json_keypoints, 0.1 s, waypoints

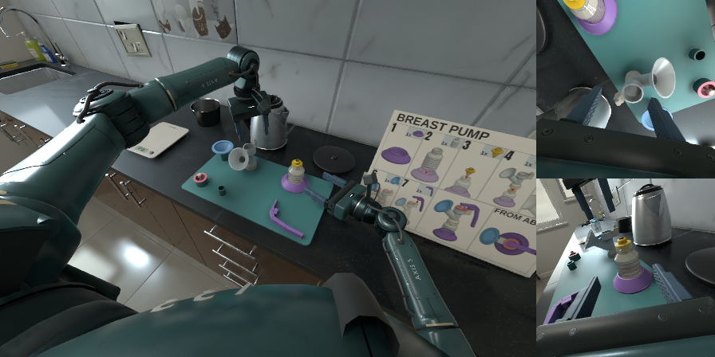R 548 22 76, 47 87 -13, 88 -47 0, 79. L 614 251 160, 9 -3 -100, -61 79 -8, 71. Base. Head 19 46. Camera 106 26 528, 66 23 -72, 33 -95 0
{"right": {"points": [491.4, -83.1, 91.5, 504.3, 45.2, 76.3, 591.4, -1.7, 76.1]}, "left": {"points": [602.9, 254.4, 279.8, 585.9, 286.3, 156.7, 641.4, 215.0, 164.0]}, "base": [0.0, 0.0, 0.000], "head": [0.332, 0.801]}

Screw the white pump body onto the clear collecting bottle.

{"right": {"points": [492.2, -83.7, 93.3, 504.2, 44.5, 76.9, 591.6, -1.9, 76.5]}, "left": {"points": [616.1, 272.6, 281.0, 604.6, 314.2, 160.2, 633.8, 228.3, 161.9]}, "base": [0.3, -0.1, 0.000], "head": [0.332, 0.797]}
